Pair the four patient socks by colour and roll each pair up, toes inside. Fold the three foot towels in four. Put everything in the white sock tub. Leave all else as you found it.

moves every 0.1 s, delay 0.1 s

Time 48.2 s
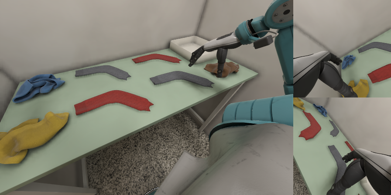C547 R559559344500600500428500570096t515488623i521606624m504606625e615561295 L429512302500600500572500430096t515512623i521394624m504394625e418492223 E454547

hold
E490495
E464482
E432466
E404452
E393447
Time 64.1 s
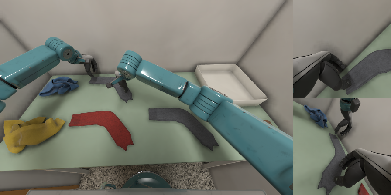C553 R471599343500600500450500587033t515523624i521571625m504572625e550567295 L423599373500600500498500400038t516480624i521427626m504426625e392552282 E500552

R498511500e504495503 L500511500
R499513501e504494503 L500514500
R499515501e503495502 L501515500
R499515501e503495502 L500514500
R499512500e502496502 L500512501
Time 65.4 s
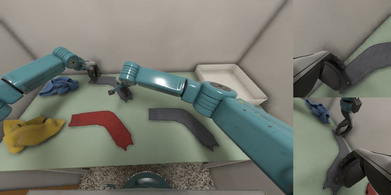C552 R467604345500600500450500587033t515523624i521571625m504572625e548559298 L420604375500600500498500400038t516480624i521427626m504426625e390551284 E500552

R500502500 L500503500
L500504500
R500501500 L500503500
R500501500 L500503500
R500502500 L500503500
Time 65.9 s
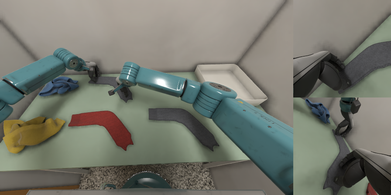C552 R467604345500600500450500587033t515523624i521571625m504572625e548559298 L420605375500600500498500400038t516480624i521427626m504426625e390552284 E500552

R500502500 L500503500
L500503500
R500501500 L500503500
R500502500
hold
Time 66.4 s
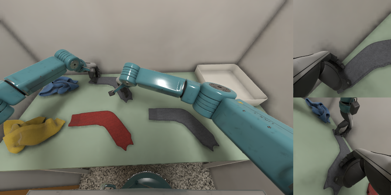C552 R467605345500600500450500587033t515523624i521571625m504572625e548559298 L420606375500600500498500400038t516480624i521427626m504426625e391552284 E500552

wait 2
L500501500
R500501500 L500502500
R500502500
R500503500 L500503500t499499500i500499499
R500503500
R500503500
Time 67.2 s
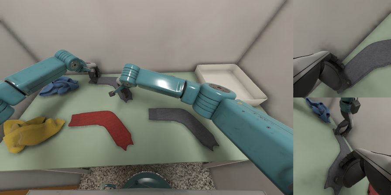C552 R470610343500600500450500587033t515523624i521571625m504572625e551564296 L423611374500600500498500400038t515480624i521427625m504427625e394557282 E500552

L500503500
Rm500500501
Rt501499501i500501500 Li500500501
R500503500
Lt500499500
R500503500 Lm500500501
L500504500
Rt501499500
R500502500
hold
Rt501499500 L500503500t501500500
Ri501501500
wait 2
R500503500t500505500i500496500m500495500 Lt500495500i500505500m500505500
hold
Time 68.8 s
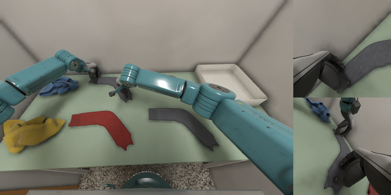C552 R470610344500600500450500587034t515522624i522572625m504571626e551564296 L423611374500600501498501400038t515480624i521427625m504427625e394557282 E500552

Rt500505500i499495500m500494500 Li500506500m500505500
Rt500505500i500495500m500495500 Lt500496500i500505500m500505500
Rt500505500i500495500m500495500 L499504499t500496500i500505500m500505500
Rt500505500i500495500m500495500 Lt500496500i500506500m500505500
Rt500505500i500495500m500495500 Lt500496500i500506500m500505500
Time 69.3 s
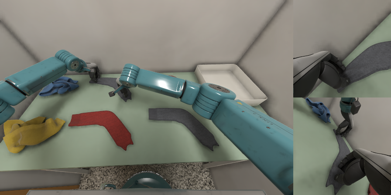C552 R470610343500600500450500586020t515529625i521564625m504563625e551564296 L423611374500600501498501400024t515474624i521435626m504435625e394557282 E500552

Rt500505500i500495500m500495500 L500504500t500496500i500506500m500505500
Rt500505500i500495500m500495500 Lt500495500i500506500m500505500
Rt500505500i500495500m500494500 Lt500495500i500506500m500505500
Rt500505500i500495500m500494500 L499503500t500495500i500506500m500505500
Rt500506500i500495500m500494500 Lt499495500i500506500m500505500
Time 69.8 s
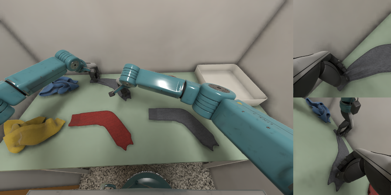C552 R470610343500600500450500586006t515535625i521556625m504556626e551564296 L423611374500600501498501400010t516468625i521444626m504443625e394557282 E500552

R501502500t500506500i500495500m500494500 Lt499494500i500507499m500505500
Rt500507499i500494499m500494499 Lt499494500i500507498m500505500
R501503501t500508499i500493498m500494499 Lm500505500
Rt500509497i499494498m500496498 Lt500493498m500502499
Rt501517494i498490496m500494496 Lt501484495i499510496m500504498
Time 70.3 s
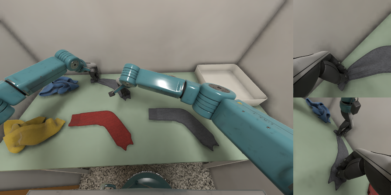C552 R470610344500600500450500586000t515538626i522552626m504551627e551564296 L423611374500600500498500400000t516465626i521450626m504450626e394557282 E500552

R501504500t502524490i498485494m501491495 Lt501477491i498515493m500506496
Rt503525490i498484493 Lt502475491i497516493m501507496
hold
Ri495487494
Ri494490495
